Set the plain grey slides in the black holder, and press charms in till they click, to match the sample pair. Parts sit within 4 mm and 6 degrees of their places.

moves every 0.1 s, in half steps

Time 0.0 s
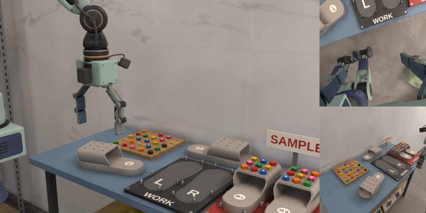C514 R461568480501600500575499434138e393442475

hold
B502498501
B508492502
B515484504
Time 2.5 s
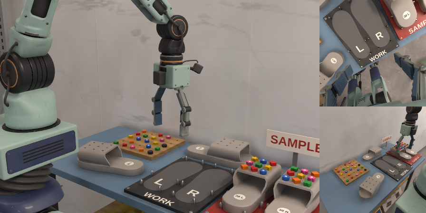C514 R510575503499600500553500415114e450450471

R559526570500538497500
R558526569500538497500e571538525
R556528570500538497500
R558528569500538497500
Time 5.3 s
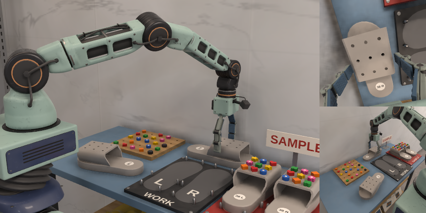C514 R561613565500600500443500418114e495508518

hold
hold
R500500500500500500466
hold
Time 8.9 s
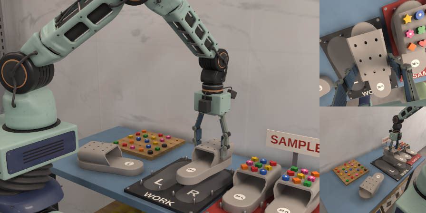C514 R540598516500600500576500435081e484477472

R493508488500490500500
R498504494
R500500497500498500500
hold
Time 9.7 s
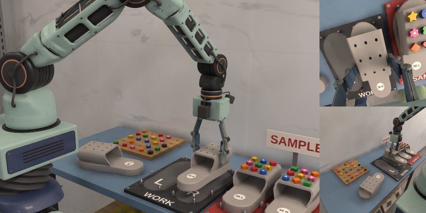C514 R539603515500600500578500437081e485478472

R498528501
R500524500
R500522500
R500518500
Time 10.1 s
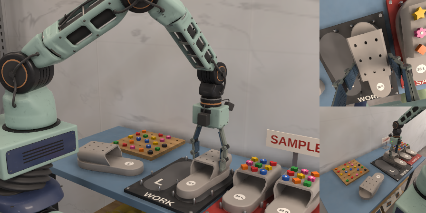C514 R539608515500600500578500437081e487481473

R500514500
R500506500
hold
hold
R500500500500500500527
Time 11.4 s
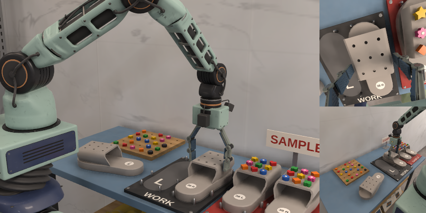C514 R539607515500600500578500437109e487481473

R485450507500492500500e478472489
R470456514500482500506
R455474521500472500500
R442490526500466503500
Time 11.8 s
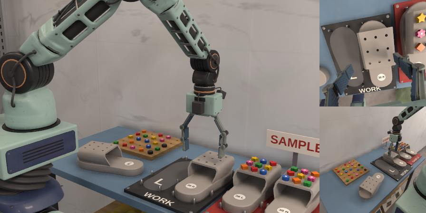C514 R533599518501600500585499448114e482474471

R439496529500464503500
R440496528500464500500
R439498526500462500500
R437498527501462502500
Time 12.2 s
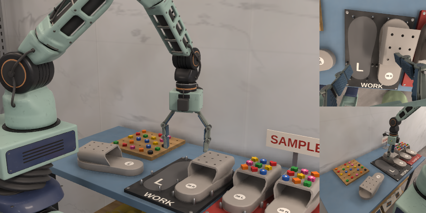C514 R520598524501600500596499473115e478469473

R440498528501464502500e491490502
R440500528501464502500e493492503
R440500528498464501500e492492509
R440500528498464501500
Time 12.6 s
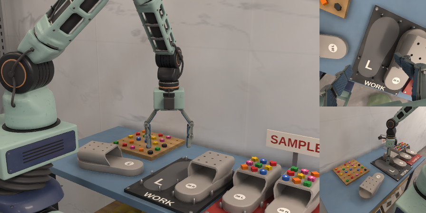C514 R506598530501600500600499500115e476467475

R440500528501464502500
R439502526501464502500
R440500528501464502500
R440500528500464500500
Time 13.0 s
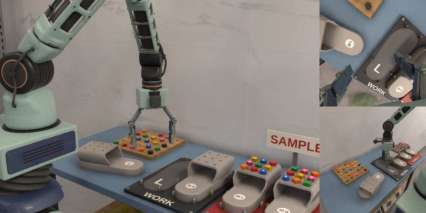C514 R493598536500600500596500527115e474465478

R440502528500464500500
R439502529500464503500e504500517
R442502526500466503500e505502516
R439504526501464502500e502502522
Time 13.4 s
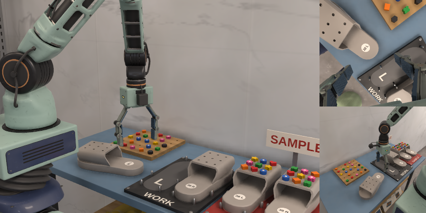C514 R480598542500600500585500552115e474464483

R440504528500464500500e501500527
R442502526500464500500e503502529
R442504526500464500500e504504530
R440504528501464502500
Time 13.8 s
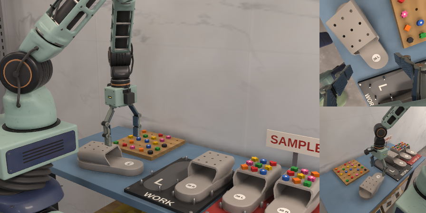C514 R467599548501600500568499573115e474464490

R437504527500464503500
R443506525500466500500
R452506523500470500500
R463506517501478502500
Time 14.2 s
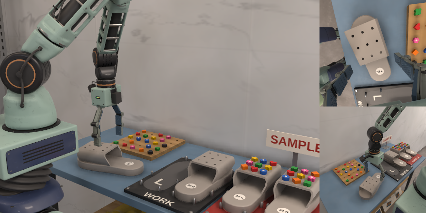C514 R456600553501600500549500587115e474465498

R473506511501486502500
R485506507500492500500
R493502503500496500500
R498500501
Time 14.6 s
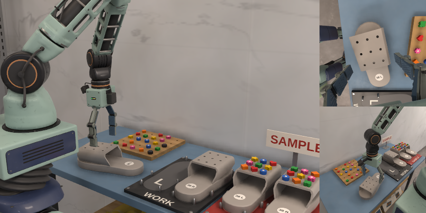C514 R451601555501600500540500592115e474466502

hold
hold
R501516502
R500532503
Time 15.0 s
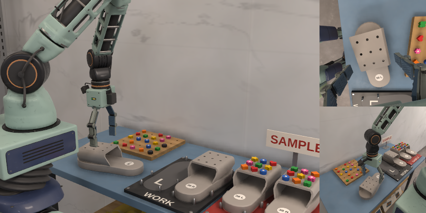C514 R451602555500600500540500591115e475467502

R500546503
R498550501e523534535
R499540498
R500526500
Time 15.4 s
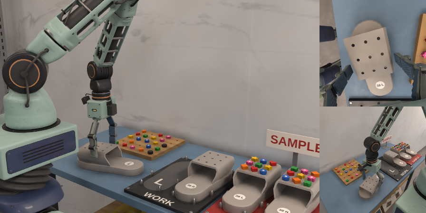C514 R451612555500600500540500591115e479473509

R500512500
hold
hold
R500498500500500500466
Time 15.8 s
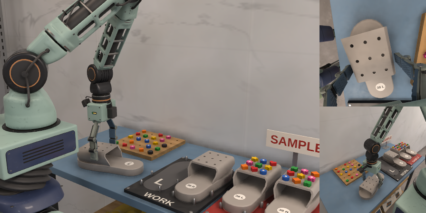C514 R451614555500600500540500591115e479474511

hold
R500500500
hold
hold
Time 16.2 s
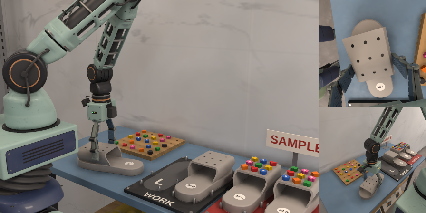C514 R451613555500600500540500591096e479474510

hold
R500500500
R500490500
R503476500500502500500
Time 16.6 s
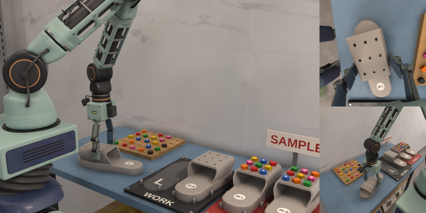C514 R451613556500600500541500591083e479473510

R509458498500506500500
R516446495500514500500
R528448490500524500500
R538456487500532500500
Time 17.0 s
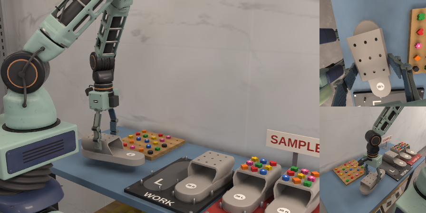C514 R454602554500600500550500587082e474466501

R544468485500536500500e491484451
R546476486500536500500e495490458
R546482486500536500500
R546486486500536500500
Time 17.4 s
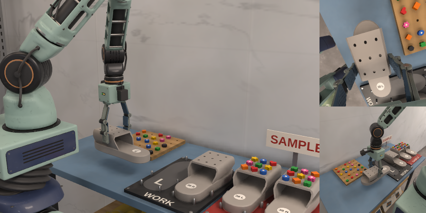C514 R464597551500600500571500570082e472463492

R544490485500536500500
R544492485500536500500
R544492485499538498500
R547494485499538498500
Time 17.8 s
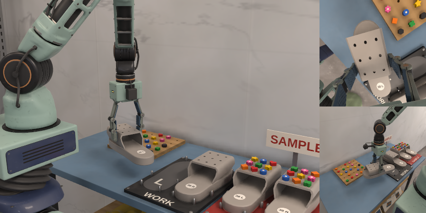C514 R474595548500600500588500548082e471461488

R544496485499536498500
R544498485500536500500
R543498486500534500500
R546498486499536498500e506504488
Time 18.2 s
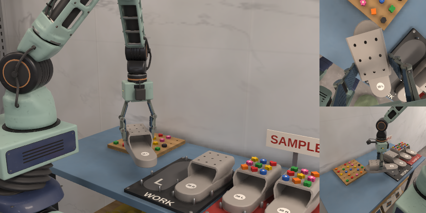C514 R484594545499600500598500522082e471461485

R546500486500536497500e505506491
R544502485500536497500e505504493
R543502483500536500500e505504496
R544502485500536500500
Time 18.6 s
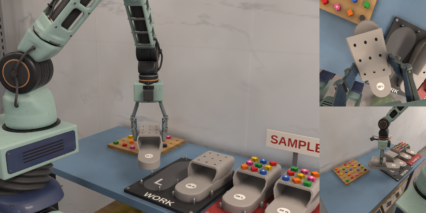C514 R493595542500600500600500495082e472462483

R546504486500536500500
R543504486499536498500
R544504485499536498500
R546504486499536498500
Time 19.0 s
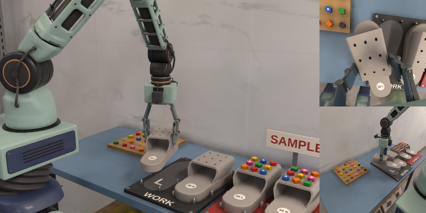C514 R503596539500600500595500468082e474464483

R544508485500536500500
R541508487502534499500
R537508488500530497500
R529506492499524498500
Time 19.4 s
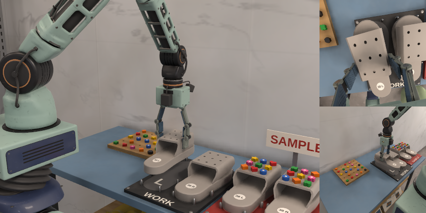C514 R512598536500600500583500445082e476466484

R521508494500516500500
R513506494500510500500
R506504495
hold
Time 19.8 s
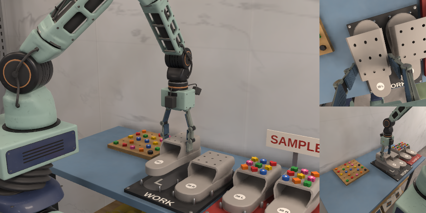C514 R515599534500600500578500438082e478468484

hold
hold
R497510503500502500500e507508497
R496522501e513512500
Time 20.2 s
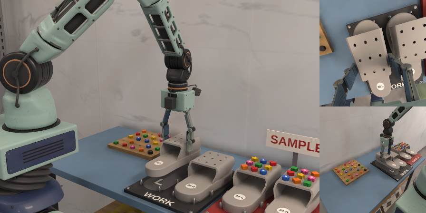C514 R515601535500600500578500437082e479468484

R497530500
R497532500
R498528501
R500524500
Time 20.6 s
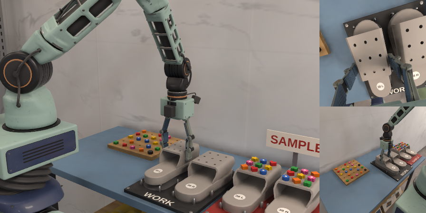C514 R515607535500600500578500437082e482472486

R500518500
R500514500
hold
hold
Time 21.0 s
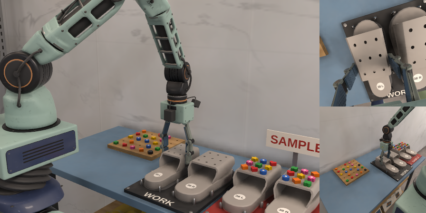C514 R515610535500600500578500437082e483473487

hold
hold
R500500500500500500526
hold
hold
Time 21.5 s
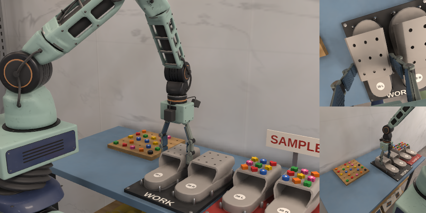C514 R515610535500600500578500437094e483473487

hold
hold
hold
R500492500
R500476500
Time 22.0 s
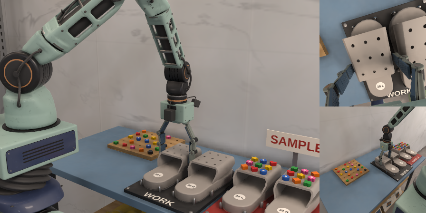C514 R515609535500600500578500437108e483473487

R498458504500504500500
R496444511500508500500
R494450525500516500460
R490468542500528500460
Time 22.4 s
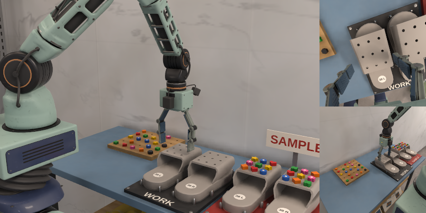C514 R514599537500600500573500432106e478467487

R487490551500534500460
R486498553500536500460e500504538
R486502553500536500460
R486504553500536500464
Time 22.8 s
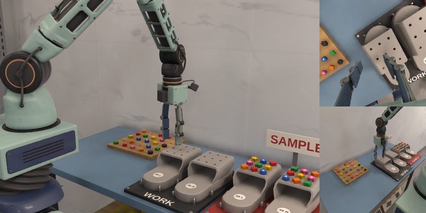C514 R511598549500600500553500415054e477467495

R486506553500536500500
R486506553500536500500
R487506554502536499500
R487508554502536499500
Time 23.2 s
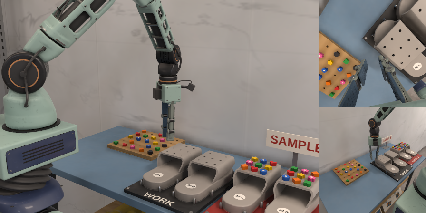C514 R508599560500600500527500404033e476468505

R487510551499536498500
R486510550500536500500
R484512554502536499500
R486512553502536499500e496516539
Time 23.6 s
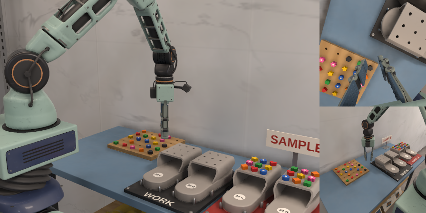C514 R505601571500600500500500400033e475471515

R486512553500536500500e497518541
R487514554500536500500e494518543
R487514554500536497500e491518546
R484518554500536497500e488520546
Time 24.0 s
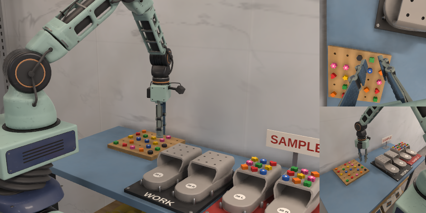C514 R502604583500600500473500404033e474475525

R486518553502536499500
R487520551502534499500
R488520548502532499500
R487522544500530500500
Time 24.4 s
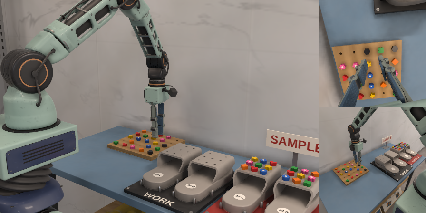C514 R499609594500600500449500414033e471481534

R491522533500524500500
R495522522502514499500
R499516511502508499500
hold
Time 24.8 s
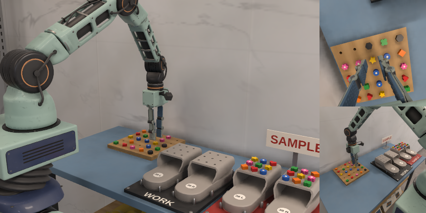C514 R497613600500600500438500421033e470485540

hold
R500500500
hold
R498508501
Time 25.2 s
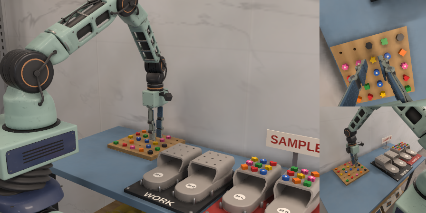C514 R497613600500600500438500421033e470485540

R498520504
R498528504
R498524501
R500514500
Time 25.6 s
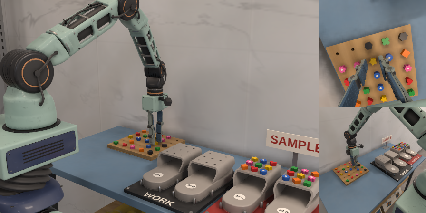C514 R497618600500600500438500421033e471488542

hold
R500502500
R500500500500500500477
hold
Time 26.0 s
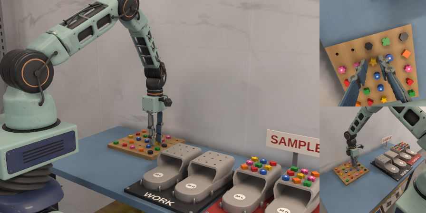C514 R497619600500600500438500421030e471488542

hold
hold
hold
hold
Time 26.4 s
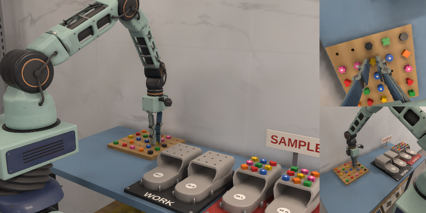C514 R497619600500600500438500421020e471488542

R500498500
R500488500
R500474497
R506458485
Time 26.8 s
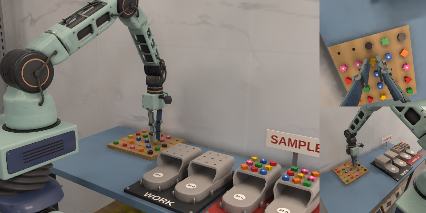C514 R497615600500600500438500421020e470487541

R513450469
R523450446
R532456428e511458440
R537460419498502501500
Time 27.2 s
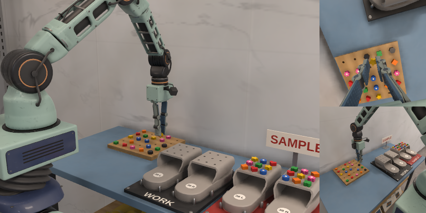C514 R503604587501600500438501421020e470477531

R534466418
R536470417
R537472416
R538474413
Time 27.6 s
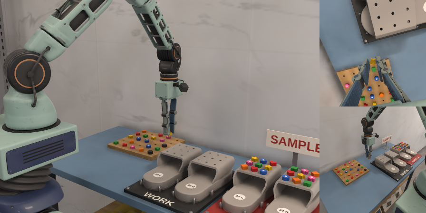C514 R511598569500600500438500422020e471469519

R536478414
R534482424e507484448
R528488436
R519496454
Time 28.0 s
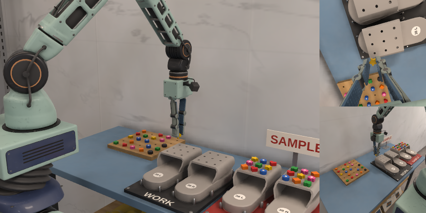C514 R518594553500600500438500422020e472465508

R512502470
R507502487
R502500496500502500500
R500500500
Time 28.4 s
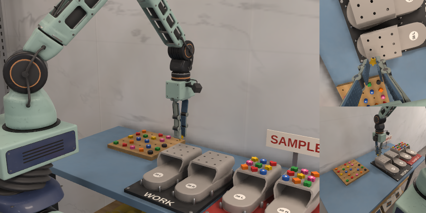C514 R519595551500600500437500422020e472465506

hold
R501502502
R500512503500498500500
R500524503
R498526501
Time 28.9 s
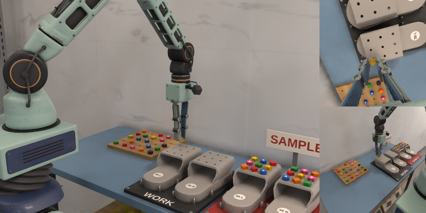C514 R519597551500600500438500422020e474467507

R500520500
R500518500
R500520500
R500518500
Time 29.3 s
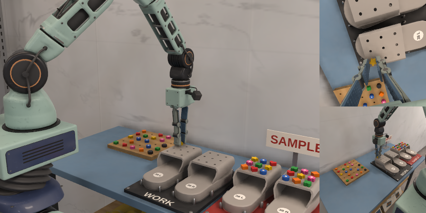C514 R519601551500600500438500422020e475468508

R500518500
R500520500
hold
hold
R500510500
